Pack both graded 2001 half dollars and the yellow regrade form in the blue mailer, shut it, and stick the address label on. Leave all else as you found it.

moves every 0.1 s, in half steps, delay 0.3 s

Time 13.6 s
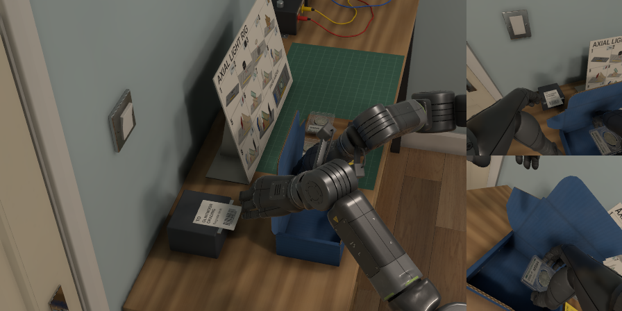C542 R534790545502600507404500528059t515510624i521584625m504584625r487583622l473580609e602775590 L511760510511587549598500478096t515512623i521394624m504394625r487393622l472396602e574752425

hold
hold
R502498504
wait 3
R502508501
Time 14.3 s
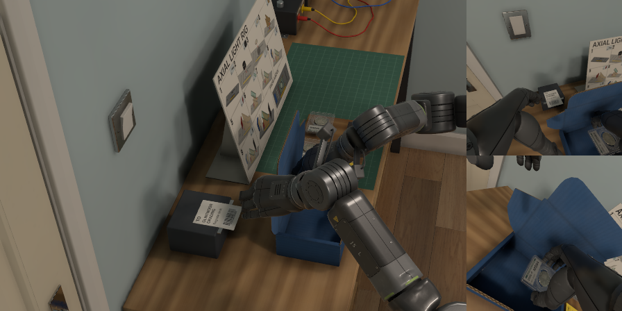C542 R534790545502600507404499528059t515510624i521584625m504584625r487583622l473580609e602775591 L511760510511587549598500478096t515512623i521394624m504394625r487393622l472396602e574752425

R502520501
R502540501
R502550501
R503558499
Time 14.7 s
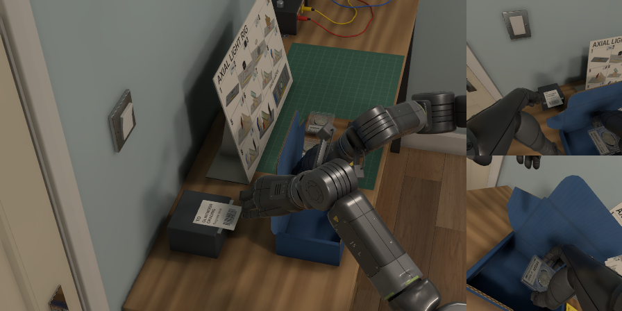C542 R533792545502600507404500528059t515510624i521584625m504584625r487583622l473580609e602776591 L511760510511587549598500478096t515512623i521394624m504394625r487393622l472396602e574752425

R503556499
R502548501
R503536502
R502522501500500500500
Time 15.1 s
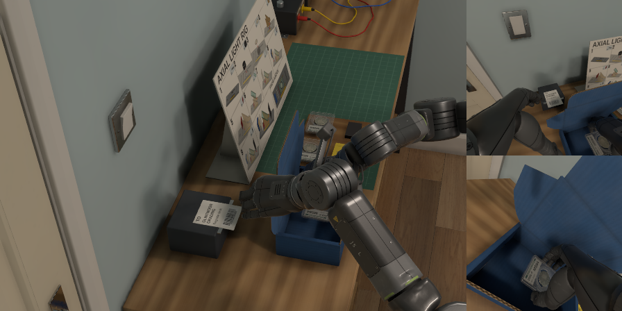C542 R533803545502600507404500528059t515510624i521584625m504584625r487583622l473580609e605782591 L511760510511587549598500478096t515512623i521394624m504394625r487393622l472396602e574752425

R502512501
R502504501
Re498494503
hold
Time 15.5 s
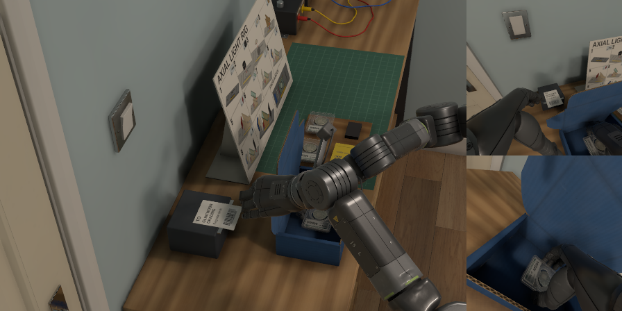C542 R533809545502600507404500528059t515510624i521584625m504584625r487583622l473580609e607785592 L511760510511587549598500478096t515512623i521394624m504394625r487393622l472396602e574752425

hold
hold
Rt499506500i500497500m500498500r500499500
Rt500499500i500499500m500499500r500499500
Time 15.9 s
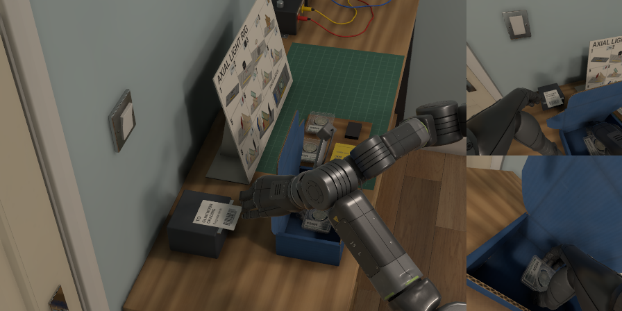C542 R533809545502600507404500528059t515510624i521584625m504584625r487583622l473580609e607784592 L511760510511587549598500478096t515512623i521394624m504394625r487393622l472396602e574752425

Ri500501500m500501500r500501500l500501500
Rt500499500i500502500m500502500r500502500l500502500
Rt500499500i500503500m500503500r500503500l500503500
Rt500498500i500504500m500503500r500504500l500504500
Rt500497500i500505500m500503500r500504500
Ri500505500l500502500
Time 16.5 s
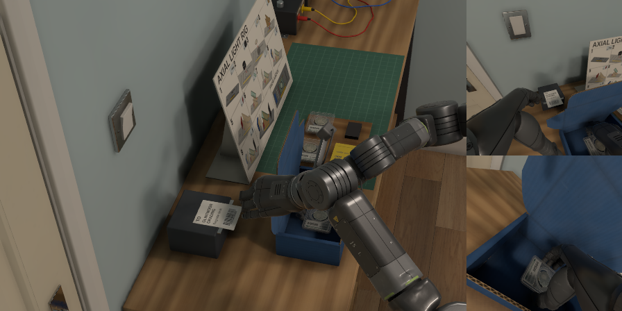C542 R533809545502600507404500528063t515508624i521585625m504585625r487584622l472581609e607784592 L511760510511587549598500478096t515512623i521394624m504394625r487393622l472396602e574752425

hold
Ri500502500
R502494501
R502488501
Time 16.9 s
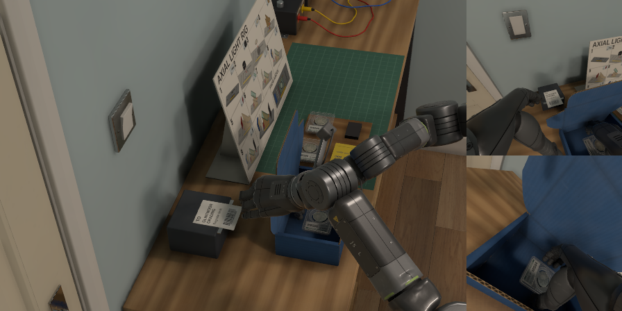C542 R533809545502600507404500528070t515505624i521590625m504588625r487588622l472585609e607784592 L511760510511587549598500478096t515512623i521394624m504394625r487393622l472396602e574752425

R502472501i500498500r500501500l500503500
R503452499l500505499
R505434503
R510424514
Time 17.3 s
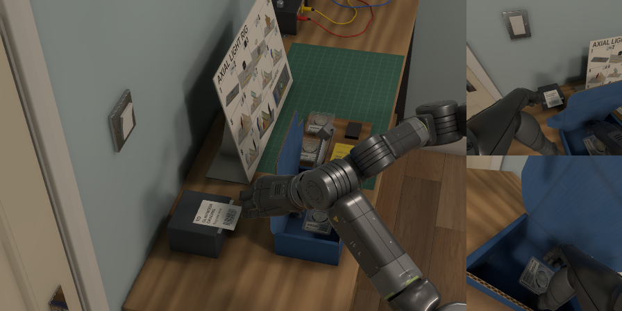C542 R533807545502600507404500528070t515505624i521591625m504588625r487589622l472587610e606784592 L511760510511587549598500478096t515512623i521394624m504394625r487393622l472396602e574752425

R519428529l501500500
R531442548
R539462565
R544478583500498500500e539496570
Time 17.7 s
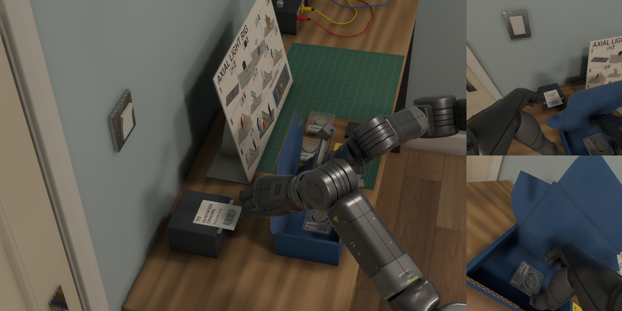C542 R535793548502600507404500528070t515505624i521589625m504588625r487589622l472590609e604778594 L511760510511587549598500478096t515512623i521394624m504394625r487393622l472396602e574752425

R541492592l500501500
R531498600
R517504601499498497500
R504510602
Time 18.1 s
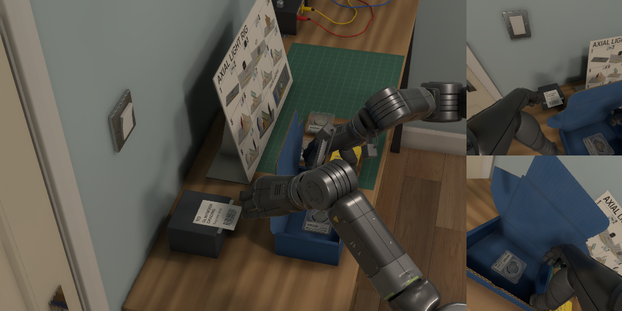C542 R543788563501600507404499527070t515504624i521589625m504588625r487589622l473590609e612777607 L511760510511587549598500478096t515512623i521394624m504394625r487393622l472396602e574752425

R486516596
R471520590
R459520579502498501500
R452520564
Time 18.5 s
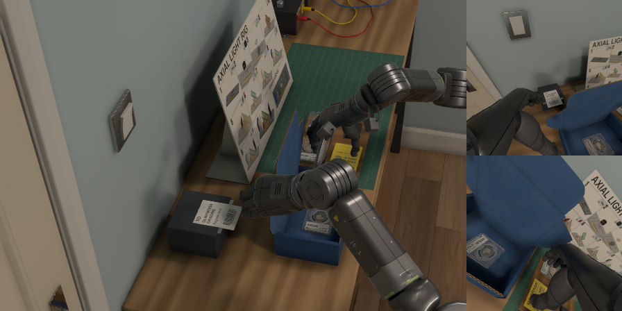C542 R544790583502600506404501526070t515504624i521589625m504588625r487589622l473591609e622778618 L511760510511587549598500478096t515512623i521394624m504394625r487393622l472396602e574752425

R456516550
R467510533
R482504517
hold
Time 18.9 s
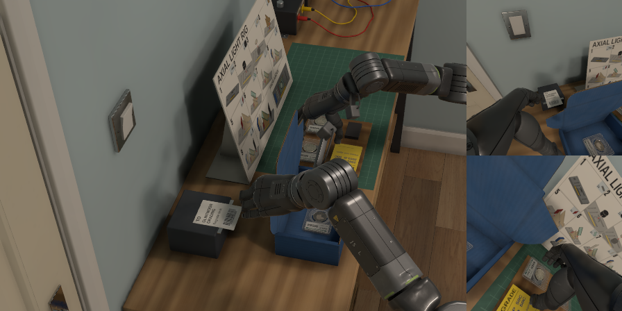C542 R535795598503600507403501525070t515504624i521589625m504588625r487589622l473591609e623777619 L511760510511587548598500478096t515512623i521394624m504394625r487393622l472396602e574752425

R500498500
hold
hold
hold
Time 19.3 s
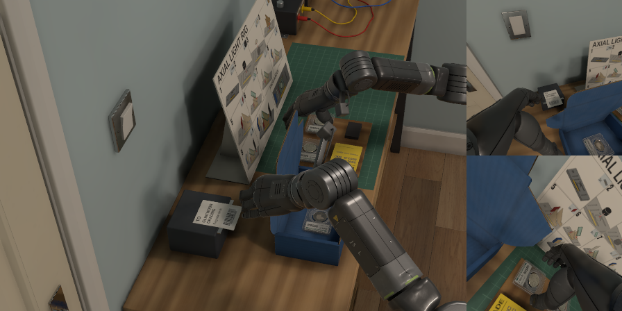C542 R532796600502600507403500526070t515504624i521589625m504588625r487589622l473591609e623777619 L511760510511587548598500478096t515512623i521394624m504394625r487393622l472396602e574752425

hold
R500496496
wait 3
R503508499
R503520499e508504503
